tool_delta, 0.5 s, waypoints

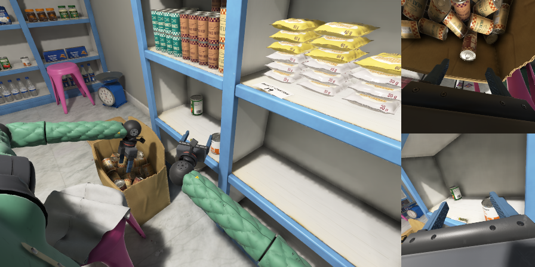R -15 506 728, 27 -8 96, 96 6 -27, 90. L -401 748 815, -29 92 -25, 65 0 -76, 80. Camera 1080, -1 56 83, 100 1 0

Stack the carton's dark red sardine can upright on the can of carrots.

R427516519433478495500 L500501500
